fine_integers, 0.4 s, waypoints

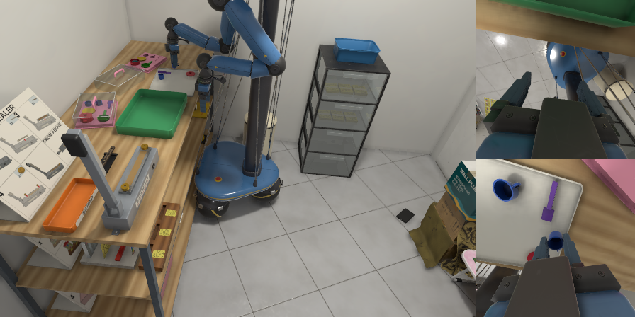R 410 -204 61, 1 0 -100, 49 -87 0, 31. L 149 216 51, 0 0 -100, 0 -100 0, 94. Base. Camera -105 1597 890, 4 -76 -65, -99 -10 6
40988,-20364,6146,-30361,-8026,-102,3082,14875,21576,5137,31413,-1,13,9400,0,0,0

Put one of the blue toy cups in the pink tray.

53072,-29000,7392,-27892,-14387,25,2550,14946,21568,5138,31416,-1,-2,9400,-13,12,1
